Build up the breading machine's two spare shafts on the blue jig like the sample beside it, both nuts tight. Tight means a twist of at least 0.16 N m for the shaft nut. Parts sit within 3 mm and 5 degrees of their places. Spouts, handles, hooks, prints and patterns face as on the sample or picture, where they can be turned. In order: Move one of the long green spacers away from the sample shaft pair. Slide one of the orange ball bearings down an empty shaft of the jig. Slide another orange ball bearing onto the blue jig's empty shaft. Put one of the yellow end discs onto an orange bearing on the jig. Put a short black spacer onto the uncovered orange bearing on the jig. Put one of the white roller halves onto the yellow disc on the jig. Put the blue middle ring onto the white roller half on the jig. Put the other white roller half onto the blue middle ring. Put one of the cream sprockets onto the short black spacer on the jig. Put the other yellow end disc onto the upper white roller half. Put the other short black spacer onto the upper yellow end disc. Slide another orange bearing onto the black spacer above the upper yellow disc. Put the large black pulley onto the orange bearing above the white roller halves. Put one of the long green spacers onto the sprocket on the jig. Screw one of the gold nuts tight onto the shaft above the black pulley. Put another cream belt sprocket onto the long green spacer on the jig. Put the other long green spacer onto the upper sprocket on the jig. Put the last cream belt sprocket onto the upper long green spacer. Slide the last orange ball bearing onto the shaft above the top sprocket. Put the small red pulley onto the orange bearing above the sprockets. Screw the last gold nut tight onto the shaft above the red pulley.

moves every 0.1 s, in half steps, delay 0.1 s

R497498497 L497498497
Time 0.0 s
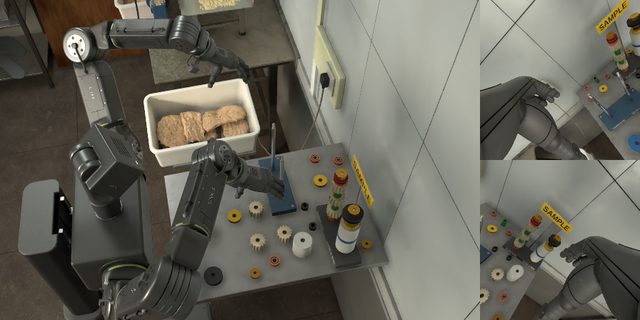C555 R499775418500600500599500516081t513490603i518589604m503590605r489590602l476588586e458729339 L480768502500600500401500484080t513510603i518411604m503410605r489410602l476412586e386743516

R499494497 L497494497
R499484497e500486500 L497484497e500484500
R499468497e500468500 L499468497e502468501
R497452497e500452500 L499450497e502452501
R497438497e500446500 L497436497e503444499
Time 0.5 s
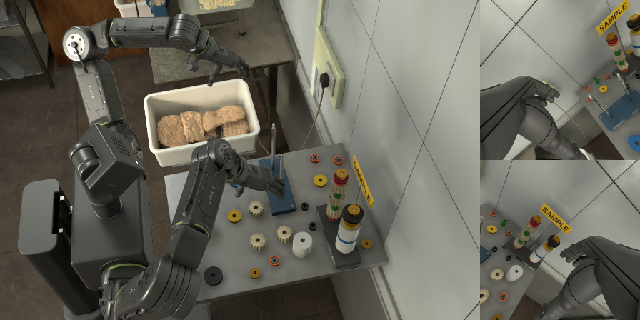C555 R499771418500600500599500516081t513490603i518589604m503590605r489590602l476588586e458725339 L480765502500600500401500484080t513510603i518411604m503410605r489410602l476412586e386740516

R497434497e500446500 L497434497e503442497
R497438497e500446500 L497438497e501444498
R497444497e500446500 L499442497e501444498
R499446497e502446501 L499446497e500446500
